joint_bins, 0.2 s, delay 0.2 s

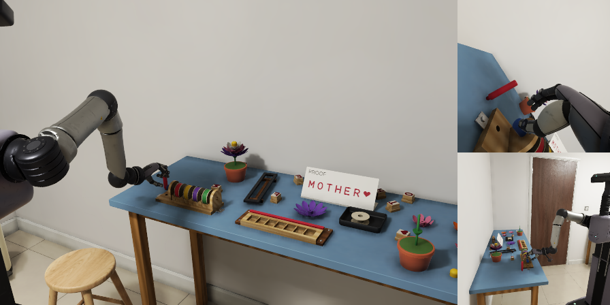R joints 110 -2 9 97 -149 -68 156, 608 -160 78, 54 -34 -77, 77 -17 62, 26, tips 13 20 105, 20 59 105, 6 59 105, -8 34 55. Torso joints 791. Base. Camera -695 -956 740, 87 35 -35, 36 -93 -5

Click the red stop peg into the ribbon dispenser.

134 131 128 109 155 174 99 84 128 128 128 128 128 128 128 128 128 128 128 128 128 128 128 128
